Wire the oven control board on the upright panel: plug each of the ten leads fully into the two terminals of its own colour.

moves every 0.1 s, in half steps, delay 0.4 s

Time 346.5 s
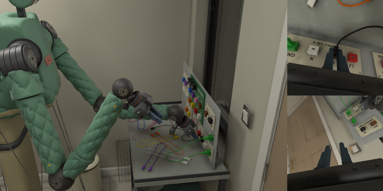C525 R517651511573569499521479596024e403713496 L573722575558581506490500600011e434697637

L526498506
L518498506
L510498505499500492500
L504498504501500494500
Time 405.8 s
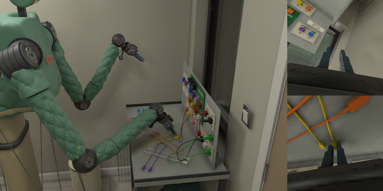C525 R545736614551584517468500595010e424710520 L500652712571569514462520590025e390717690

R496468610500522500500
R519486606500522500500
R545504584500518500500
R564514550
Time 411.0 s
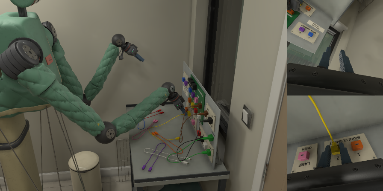C525 R567722647554584505491500600023e446696558 L500652712571569514462520590025e390717690

R429442444500494500500
R435450418500492500500
R451462397500492500500e478520410
R462476384500490502500
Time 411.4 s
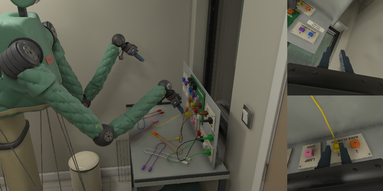C525 R560716645554584505491500600023e442699555 L500652712571569514462520590025e390717690

R470486383500488502500
R481498396500490500500
R487508415500492500500
R493510441500494500500
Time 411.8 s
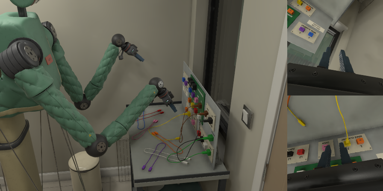C525 R548707632554584507486500599023e435705539 L499652712571569514462520590025e391717690

R497508462
R498502482
R499498492
hold
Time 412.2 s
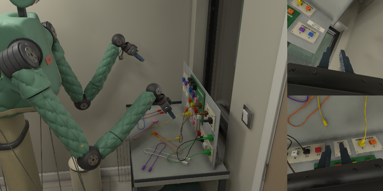C525 R542706608553584512478500598023e429708520 L500652711571569514462520590025e390717690

hold
R502508498500500500483
R506522497
R514546495
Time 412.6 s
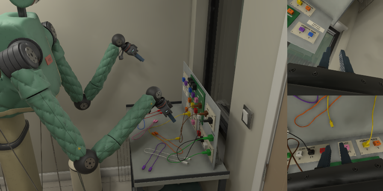C525 R542707603553584513477500597023e427708516 L500652712571569514462520590025e390717690

R518564496
R516572497
R510570499500498500500e496502502
R504552498e498500500
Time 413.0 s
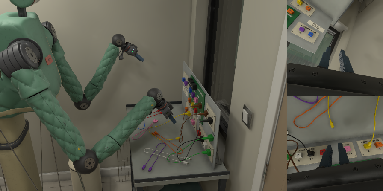C525 R544711603553584513477500597006e427708516 L500652712571569514462520590025e391717690

R500532496e500500502
R498514498
hold
hold
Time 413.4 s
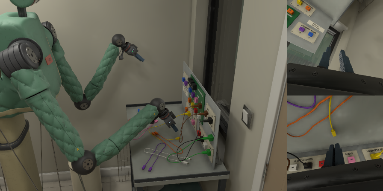C525 R547727602553584513476500597003e424710516 L500652712571569514462520590025e391717690

R498496498500500500520
hold
hold
hold
hold
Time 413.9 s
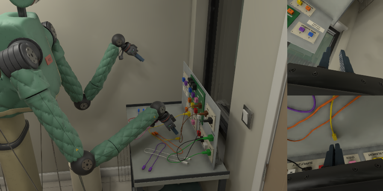C525 R547730602553584513476500597003e423710516 L500652712571569514462520590025e390717690

hold
R498498500
R500502500
R502508500
R506518501
R510526503
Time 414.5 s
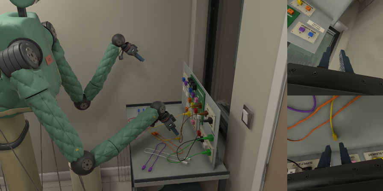C525 R547730602553584513476500597023e423710516 L500652712571569514462520590025e390717690

R510530503500498500500
R506530501
R502522498
R498512498
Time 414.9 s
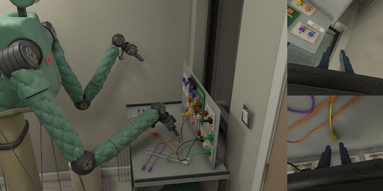C525 R548732603553584513476500597023e423710517 L500652712571569514462520590025e390717690

hold
R498498500
hold
R498498498
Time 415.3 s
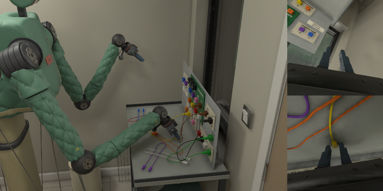C525 R550738603552584513475500597023e423710518 L500652712571569514462520590025e390717690

hold
hold
R498496498502500498477
hold
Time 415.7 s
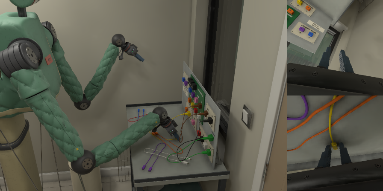C525 R550740604552584513475500597023e423711518 L500652712571569514462520590025e390717690

R498498498500500500500
hold
hold
hold
hold
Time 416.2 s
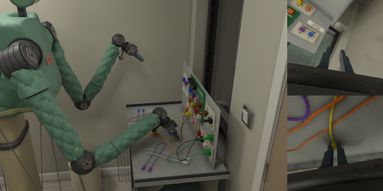C525 R550740603553584514475500597011e423711518 L500652712571569514462520590025e390717690

R506494503
R511488507
R501466506
R488440503
R484412499
R484394499
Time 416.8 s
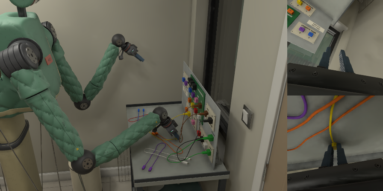C525 R550740604553584513475500597011e423711518 L500652712571569514462520590025e390717690

R476388498e530484497
R468394503500502500500e526486500
R474400526500506498500
R483408555500510498500
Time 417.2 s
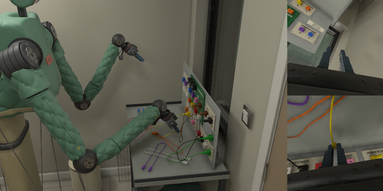C525 R549725605553584513475500597011e425709518 L500652712571569514462520590025e390717690

R495426582500516496500
R510446591501518494500
R537474580500516496500
R563496560500510496500
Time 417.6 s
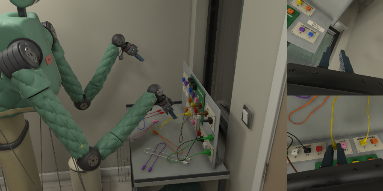C525 R544703609554583512478500598011e430707519 L499652711571569514462520590025e390717690

R572510530
R565514510502502498500
R546508498e531476513
R526502498
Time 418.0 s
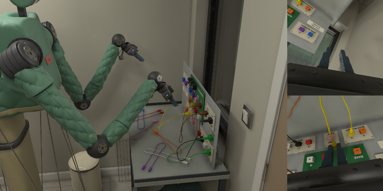C525 R549694627557582506490500599011e438704538 L500652712571569514462520590025e391717690

R512498497
hold
hold
hold
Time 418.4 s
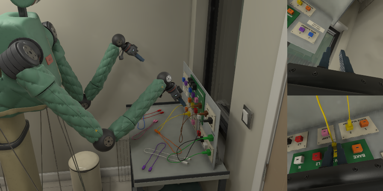C525 R562697630558581505491500600011e445698545 L500652711571569514462520590025e391717690

hold
hold
hold
hold
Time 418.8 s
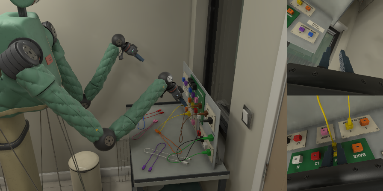C525 R563697630558581505491500600011e446698545 L499652712571569514462520590025e390717690

hold
hold
R501494494
R505494490498500502500
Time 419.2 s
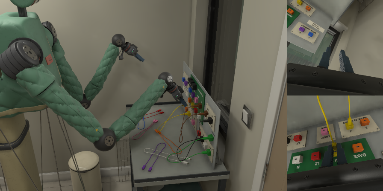C525 R563697630558581505491500600011e446698545 L500652712571569514462520590025e390717690

R509494491
R510496497500498500500
R510498499
R508500497500500498500
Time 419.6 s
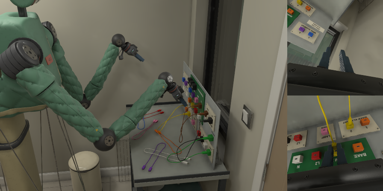C525 R564697629558581505491500600011e446698545 L500652712571569514462520590025e390717690

R508498499
R510496499500500498500
R514496499
R520496500502500496500
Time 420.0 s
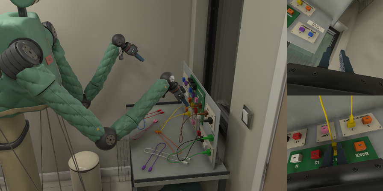C525 R566697629558582505491501600011e448696545 L500652712571569514462520590025e390717690

R526496500
R528496500501500492500
R528496498
hold
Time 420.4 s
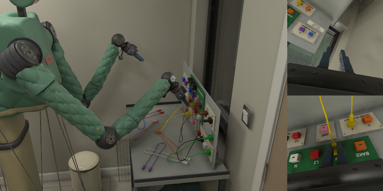C525 R567697629557582505491501600011e449695545 L499652712571569514462520590025e390717690

R516496497503500494500
R506496497
R500496496500500496500
R494496495
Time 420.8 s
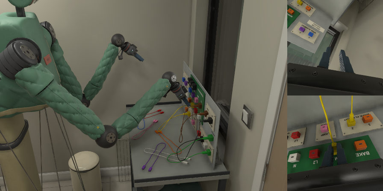C525 R568697629557582505490501600011e450694546 L499651712571569514462520590025e391717690

hold
hold
R494494495500502500512
hold
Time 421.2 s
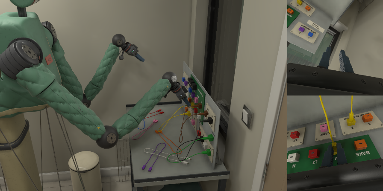C525 R569697629557582505490500600011e450695546 L500652712571569514462520590025e391717690

hold
R496496498
hold
hold
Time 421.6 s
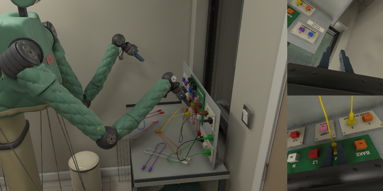C525 R569697629558581505491500600017e449695545 L500652712571569514462520590025e390717690

hold
R488492497
R474486496
R453478492500496500500
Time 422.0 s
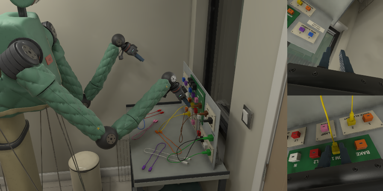C525 R568697629558582505491500600023e449695546 L499652712571569514462520590025e390717690

R435474488500490500500
R423482483500470500500e477520444
R423496479500448502500
R440512473500436502500
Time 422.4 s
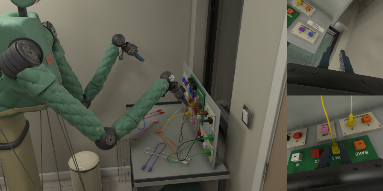C525 R565696629558582505491500600023e448696545 L500652712571569514462520590025e390717690

R458526474500432502500
R468530477500430502500
R470532477500430504500
R468532475500428502500
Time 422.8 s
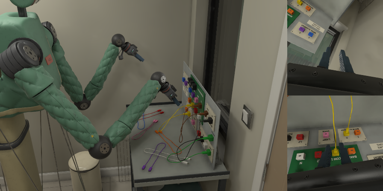C525 R549693626554582520464501593023e442701533 L499652712571569514462520590025e391717690

R466532473500428502500
R466532471500428502500
R471528469500430502500
R473532468500430502500
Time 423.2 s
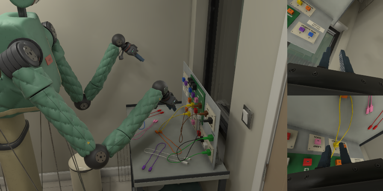C525 R542700621536583543423500564023e440700514 L500652712571569514462520590025e391717690

R473534470500430500500
R475544470500432500500e525478494
R477556470498434500500e522482506
R488566479498452500500e519490516
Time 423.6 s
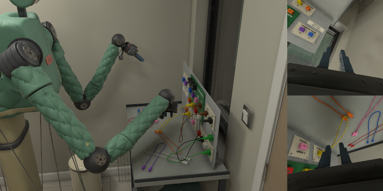C525 R535708615509584554401500516023e443694500 L499652712571569514462520590025e390717690

R499568488500474500500
R503552494500490500500
R500530498
R500512500
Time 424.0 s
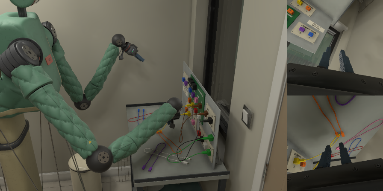C525 R531717609485584552404500472023e447689496 L500652711571569514462520590025e390717690

hold
R498496498500500500500
hold
R498498500500500500493
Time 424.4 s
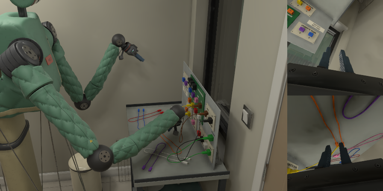C525 R531729608478584550408500460023e447689498 L500652711571569514462520590025e390717690

R498502502
R496508504
R493518507
R493528509
R493532509
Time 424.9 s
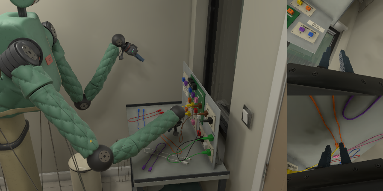C525 R531730608478584550408499460023e447690498 L500652711571569514462520590025e390717690

R495532506
R498524504
R498514500
hold
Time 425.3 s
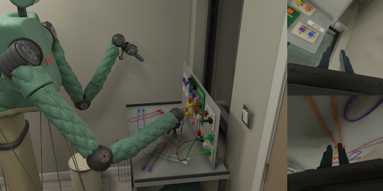C525 R531735610478584550408499460016e446691500 L500652711571569514462520590025e390717690

hold
hold
hold
R498498500
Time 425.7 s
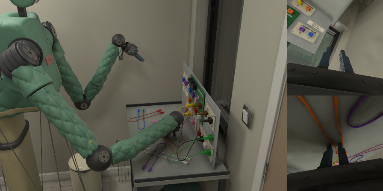C525 R530740610478584550408499460016e445692501 L500652712571569514462520590025e390717690

R498498502
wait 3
R496498500500500500484
hold
hold
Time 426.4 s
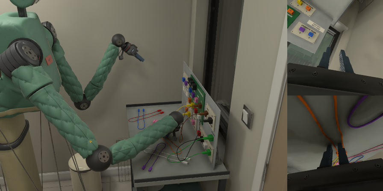C525 R530740611478584550408500460016e445692502 L500652711571569514462520590025e390717690

hold
hold
hold
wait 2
R501496494
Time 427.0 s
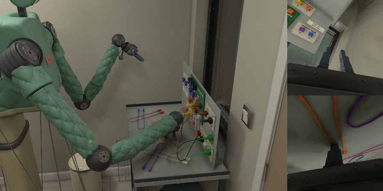C525 R530740611478584550408499460000e445692502 L500652712571569514462520590025e390717690

R505494488
R512492477
R517492467
R517494461
R517496463
R512496473
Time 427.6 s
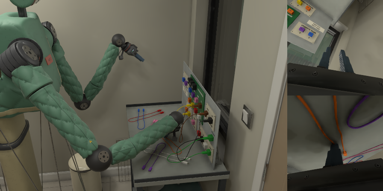C525 R531740610478584550408499461000e445692501 L500652712571569514462520590025e390717690

R507498485
R503498492
hold
hold
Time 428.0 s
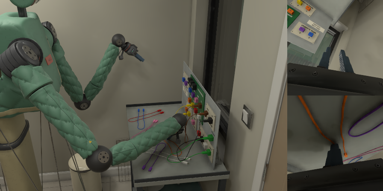C525 R534739603478584550408499460000e446690498 L500652711571569514462520590025e390717690

hold
R495494494500506500500
R489490485500516500500
R478484472500530500500
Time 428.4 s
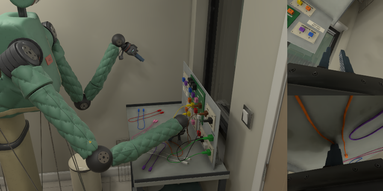C525 R536739600478584550408499460000e446690497 L500652711571569514462520590025e390717690

R467480463500544500500
R457478464500556498500
R452480472500562498500
R445486481500566500500
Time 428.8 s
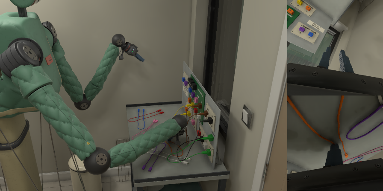C525 R535738599482584551405499468000e444691495 L500652711571569514462520590025e390717690

R443492491500566500500
R440500501500562500500e413544505
R439508509500556500500e414548521
R443514509500546500500
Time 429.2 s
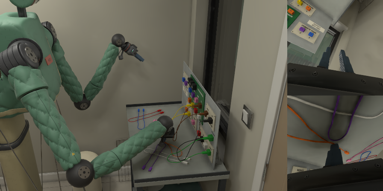C525 R526734591506584554401500511000e428696482 L499651711571569514462520590025e390717690

R449520508500534500500
R463518505500522500500
R478514502500512500500
R490506501
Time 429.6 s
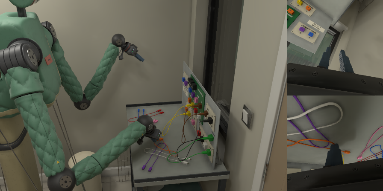C525 R513735592528584546415500552000e408705481 L500652711571569514462520590025e390717690

hold
hold
hold
hold
